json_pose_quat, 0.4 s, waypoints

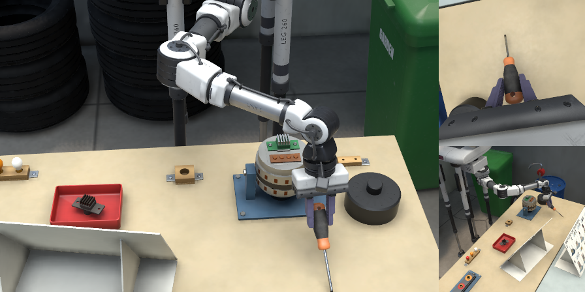R 856 132 104, 29 4 -96, 10 -100 -1, 32. Base. Camera 1876 -158 1261, -74 5 -67, 8 100 0
{"arm": {"position": [0.856, 0.132, 0.104], "rotation": [0.011, -0.988, -0.047, -0.147], "gripper": 0.032}, "base": [0.000, 0.000, 0.000]}

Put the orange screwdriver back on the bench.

{"arm": {"position": [0.826, 0.130, 0.044], "rotation": [0.008, -0.998, -0.048, -0.036], "gripper": 0.027}}
